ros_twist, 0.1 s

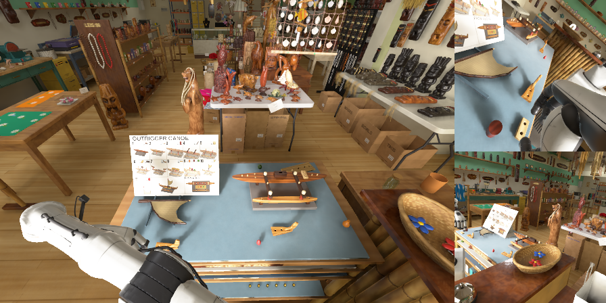R 157 639 44, 0 0 -100, 42 -91 0, 34, tips 22 28 161, 22 105 163, 9 62 105, -14 57 93, -31 56 85. Base. Camera 19 193 757, 72 30 -62, 38 -92 0

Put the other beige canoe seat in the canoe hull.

twist: {linear: {x: -0.003, y: -0.001, z: -0.072}, angular: {x: 0.00, y: 0.00, z: 0.00}}
gripper: {position: 0.034}
thumb: {thumb_x: 0.000, thumb_y: 0.000, thumb_z: 0.000}
index: {index_x: 0.000, index_y: 0.000, index_z: 0.000}
middle: {middle_x: 0.000, middle_y: 0.000, middle_z: 0.000}
ring: {ring_x: 0.000, ring_y: 0.000, ring_z: 0.000}
little: {little_x: 0.000, little_y: 0.000, little_z: 0.000}
cmd_vel: {linear: {x: 0.000, y: 0.000}, angular: {z: 0.00}}
